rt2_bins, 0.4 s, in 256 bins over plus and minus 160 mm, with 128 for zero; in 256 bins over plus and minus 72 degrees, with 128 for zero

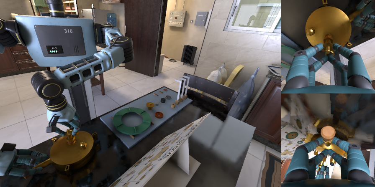R 495 -131 818, -5 78 -63, -88 -33 -34, 14, tips 19 -16 130, 19 15 130, -19 5 131, -19 -5 131. L 446 -17 901, -16 6 -99, -28 -96 -1, 21, tips 19 18 131, 19 -19 131, -19 -6 130, -19 6 130. Base. Camera 892 77 1302, -78 37 -51, 40 92 5

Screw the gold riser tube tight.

0 128 128 128 128 128 128 255 128 128 128 128 128 128 128 128 128 128 128 128 137 136 128 128 128 40 242 128 128 128 128 128 128 128 128 128 128 128 128 128 128 128
